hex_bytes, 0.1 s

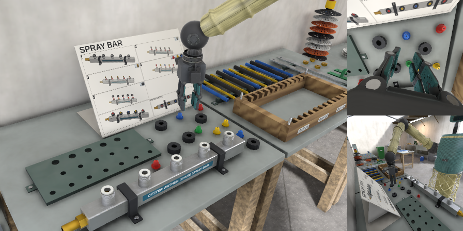R 82 518 943, 0 100 -1, 97 0 25, 34. Base. Camera 613, 3 52 85, 100 -6 0

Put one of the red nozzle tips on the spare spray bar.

8DE8DA83480B7F079FB1D800800800
